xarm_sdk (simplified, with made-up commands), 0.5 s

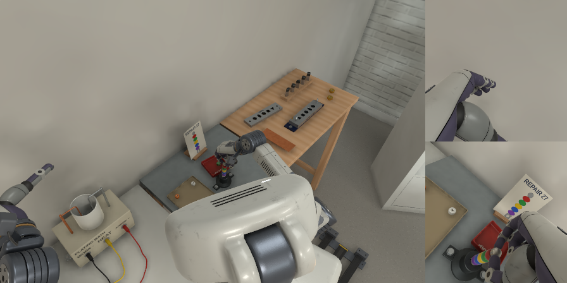R 409 -561 113, 1 1 -100, 99 -12 0, 4, tips 18 33 106, 18 59 108, 7 45 63, -10 42 56, -22 41 51. L 555 24 621, 51 -86 -3, -85 -50 -16, 96, tips 15 12 123, 21 -106 124, 4 -106 125, -13 -107 122, -28 -104 102. Base. Camera 22 145 1098, 37 -58 -73, -85 -53 0
right.set_servo_cartesian([408.6, -561.4, 112.5, 179.7, -0.4, 82.9])
right.set_gripper_position(33)
right.move_thumb(17.6, 33.2, 106.2)
right.move_index(18.1, 59.1, 108.2)
right.move_middle(6.8, 44.8, 63.0)
right.move_ring(-9.6, 41.5, 56.5)
right.move_little(-21.8, 41.5, 51.1)
left.set_servo_cartesian([555.1, 24.0, 621.0, -101.7, -80.8, -137.9])
left.set_gripper_position(850)
left.move_thumb(15.0, 12.0, 123.1)
left.move_index(21.1, -105.7, 124.2)
left.move_middle(4.0, -106.2, 125.3)
left.move_ring(-12.6, -106.9, 121.5)
left.move_little(-28.2, -104.4, 102.2)
base.move(0.0, 0.0, 0.0)

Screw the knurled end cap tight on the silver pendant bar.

right.set_servo_cartesian([406.3, -559.8, 112.7, 180.2, -0.4, 20.9])
right.set_gripper_position(0)
right.move_thumb(18.7, 38.6, 103.6)
right.move_index(19.3, 52.3, 105.2)
right.move_middle(6.8, 45.0, 62.7)
right.move_ring(-10.6, 43.5, 55.5)
right.move_little(-21.3, 40.8, 51.7)
left.set_servo_cartesian([555.5, 24.0, 620.6, -101.7, -80.8, -137.8])
